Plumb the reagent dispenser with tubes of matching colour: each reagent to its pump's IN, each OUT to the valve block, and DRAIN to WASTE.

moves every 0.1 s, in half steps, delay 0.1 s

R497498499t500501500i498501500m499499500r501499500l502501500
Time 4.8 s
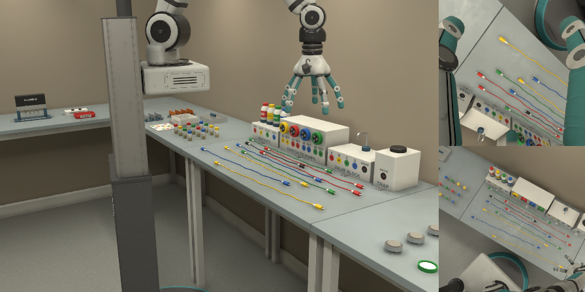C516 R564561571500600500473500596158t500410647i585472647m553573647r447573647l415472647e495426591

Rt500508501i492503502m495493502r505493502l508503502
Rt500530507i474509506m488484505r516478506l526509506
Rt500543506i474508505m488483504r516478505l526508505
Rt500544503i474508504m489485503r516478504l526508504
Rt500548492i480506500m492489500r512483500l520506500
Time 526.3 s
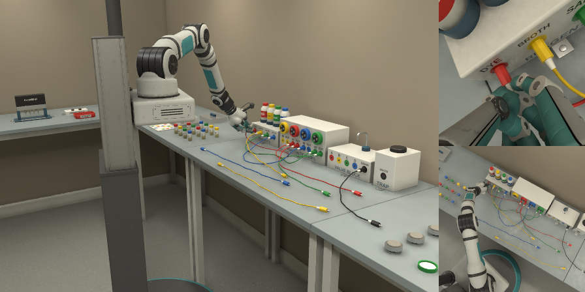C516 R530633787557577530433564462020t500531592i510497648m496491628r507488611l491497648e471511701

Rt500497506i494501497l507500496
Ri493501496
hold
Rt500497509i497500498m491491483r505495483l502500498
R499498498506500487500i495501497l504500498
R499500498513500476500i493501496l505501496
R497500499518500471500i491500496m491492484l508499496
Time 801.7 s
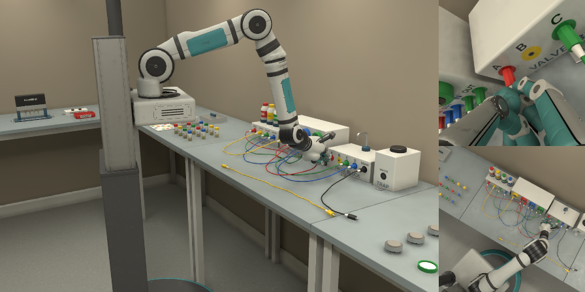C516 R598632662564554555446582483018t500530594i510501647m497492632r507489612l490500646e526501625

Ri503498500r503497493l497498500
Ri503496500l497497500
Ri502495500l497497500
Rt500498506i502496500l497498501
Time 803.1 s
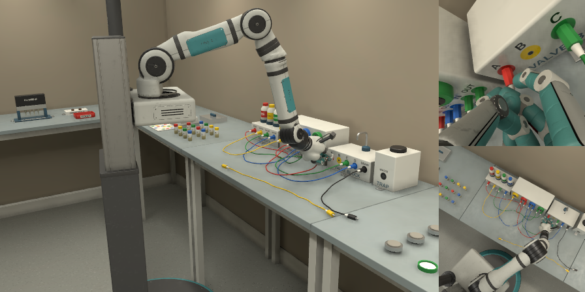C516 R598632662561558553441579481018t500529593i515495647m497492632r507489612l484495647e525500626

R498498501487502524500t500499506
R501498502487502524500t500499507
R501498502489504521500
R500498500491504517500
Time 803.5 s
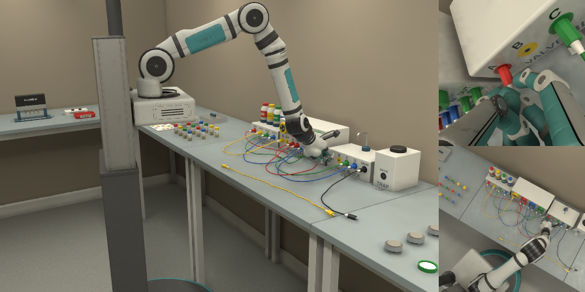C516 R598633663552571547430567476018t500530595i515495647m497492632r507489612l484495647e523495628

R500498500493502511500t500498505
R497498499t500497504
R497498499
hold
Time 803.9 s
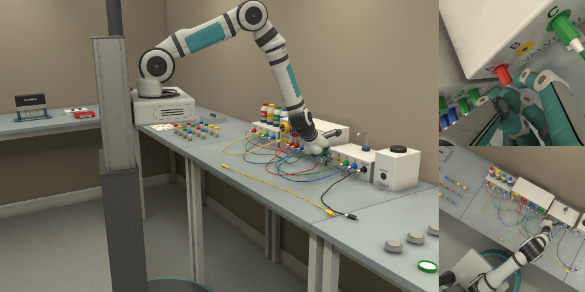C516 R598632663549575545426563475017t500529593i515495647m497492633r507489613l484495647e522494629

hold
Ri497501500l504501500
Rt500498506
Rt500499506i497501500
Rt500499506i497501499l504501499
Ri497501500l504501500
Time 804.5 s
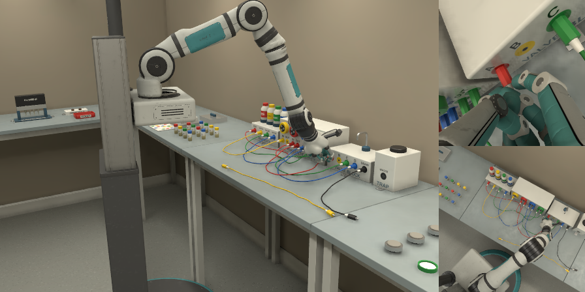C516 R598632663549575545426563475018t500530595i513496647m497492632r507488612l487496647e522494629

Ri497501499
Rt500498504i497501499
Ri496501499l504501499
Rl504500499
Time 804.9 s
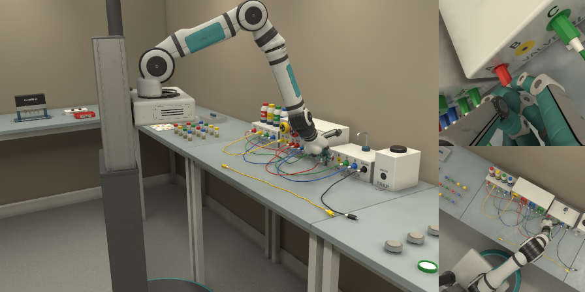C516 R598632662549575545426563475018t500530593i510497647m497492632r507489612l490498648e522494629

Rl505500498
Rt500498505i496500499l507499497
Rt500498506l508499496
R497500499503500498500t500498507i493501498r505494482l510499495
R497500499511500484500i491501497l511499494
R499502498518500468500i489502496l512499493
R504500500520500463500i487501494r505495483l513499492
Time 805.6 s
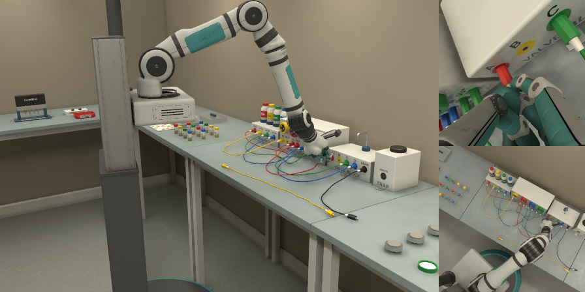C516 R598633663557566550434572480018t500530593i509498648m498492632r507488611l491497647e524497627

R509500504517500466500t500498507i486500493l514500492
R513498506517500469500i487497492r505494482l515499491
R516496507516500472500
R516496507511500479500
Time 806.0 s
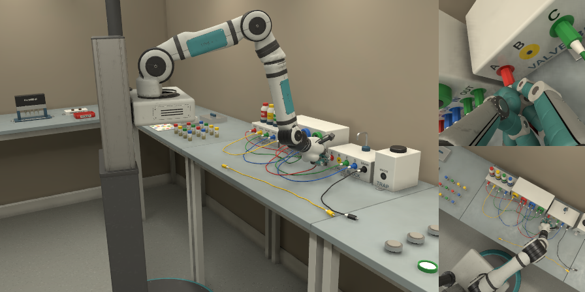C516 R598633663568549555449585488019t500530593i508503647m498492632r507489611l491500646e527506626

Ri499491500l501495501
Ri497485500l502492501
Ri497482501l503489502
Ri497482501l504486502
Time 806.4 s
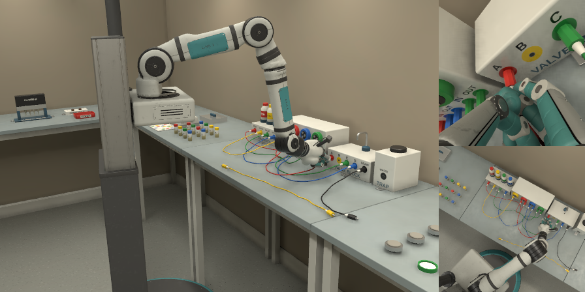C516 R598633663570543557454588490019t500530594i509503646m498492632r507488611l492500646e528508625

Ri501495502r503498494l504497499
R514494503502500496500t500497505i500498501l502499499
R510496501t500497505r503498495
R503498498495500508500i501496501
